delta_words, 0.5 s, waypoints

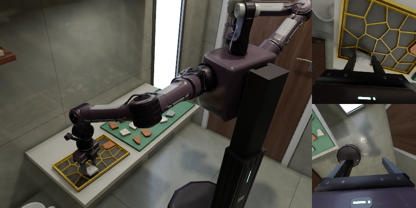R 488 594 1458, 0 100 0, 83 0 56, 110. L -261 860 758, 0 100 0, 50 0 87, 47. Base. Camera 908, 2 56 83, 100 -3 0

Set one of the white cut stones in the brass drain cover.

R right 0 tipaway 0 L down 10 close 8 B500500500
